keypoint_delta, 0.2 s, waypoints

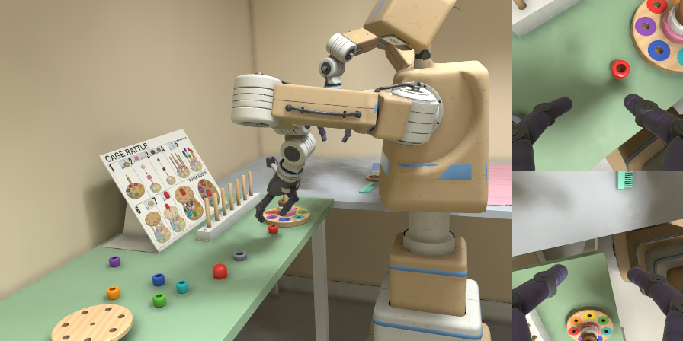R 247 294 1564, 0 100 0, 79 0 -61, 60, tips 0 -38 146, 0 38 146. L 16 416 1168, -29 85 45, 83 -1 55, 52, tips 0 35 146, 0 -34 147. Base. Camera 495, -2 24 97, 100 7 0

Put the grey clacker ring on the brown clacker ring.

R500500500496500502504500497t500500500i500500500 L470517458478501498487500473t500500500i500500500 B500500500
